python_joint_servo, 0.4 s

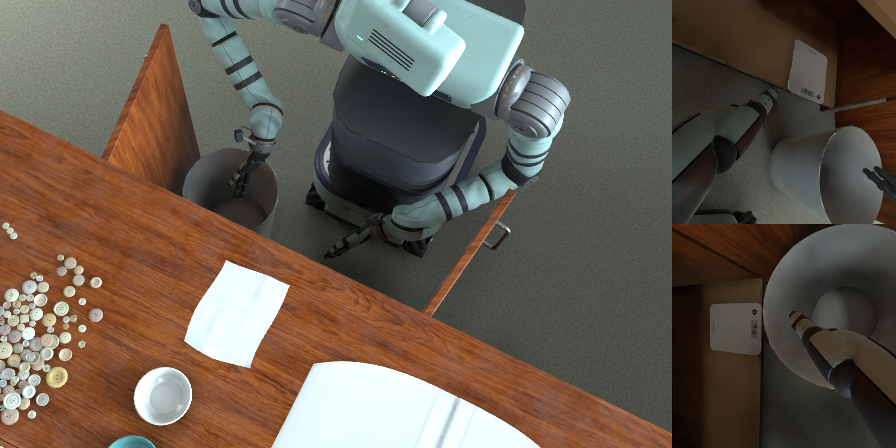R joints 10 60 -49 116 -21 -48 -117, 394 -254 409, 81 52 -26, 2 -47 -88, 22, tips 47 87 62, 22 118 84, 3 126 89. L joints 16 14 -34 99 52 -47 89, 374 -52 408, -17 -96 -23, -66 -6 75, 25, tips 47 -87 63, 22 -121 81, 3 -129 85. Torso joints 20. Camera 981 136 2067, -34 -10 -93, -43 90 6
right.servo_j([0.166, 1.044, -0.858, 2.027, -0.371, -0.843, -2.036])
right.gripper.move(0.022)
right.move_thumb(0.047, 0.087, 0.062)
right.move_index(0.022, 0.118, 0.084)
right.move_middle(0.003, 0.126, 0.089)
left.servo_j([0.277, 0.244, -0.587, 1.728, 0.902, -0.818, 1.547])
left.gripper.move(0.025)
left.move_thumb(0.047, -0.087, 0.063)
left.move_index(0.022, -0.121, 0.081)
left.move_middle(0.003, -0.129, 0.085)
torso.move(0.020)

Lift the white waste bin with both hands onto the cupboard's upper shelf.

right.servo_j([0.187, 1.022, -0.879, 1.982, -0.397, -0.810, -2.043])
right.gripper.move(0.023)
right.move_index(0.023, 0.120, 0.082)
right.move_middle(0.003, 0.129, 0.085)
left.servo_j([0.281, 0.244, -0.586, 1.714, 0.919, -0.811, 1.530])
left.move_index(0.022, -0.121, 0.082)
left.move_middle(0.003, -0.128, 0.086)
